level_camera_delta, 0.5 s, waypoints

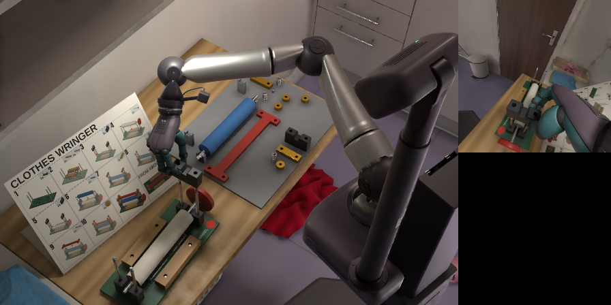R -123 1298 997, 29 94 -18, -54 0 -84, 18, tips 15 30 124, 24 63 125, 6 64 125, -10 43 56, -22 41 51. Base. Camera 1534, 0 78 63, 100 0 0

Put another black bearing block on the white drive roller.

R498507498500500500485t504528489i497484494m499487495r500500500l501499500 B500500500
